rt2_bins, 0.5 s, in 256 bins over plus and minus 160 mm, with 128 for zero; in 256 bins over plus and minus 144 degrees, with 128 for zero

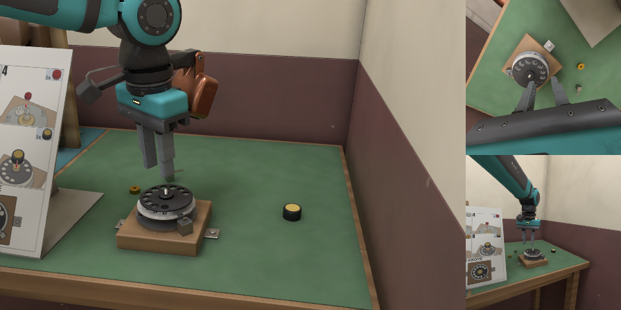R 305 -367 905, 5 -5 -100, 72 70 0, 31. Camera -291 -452 1189, 91 -4 -41, -4 -100 2

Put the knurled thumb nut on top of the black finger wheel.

0 173 155 110 123 121 166 178
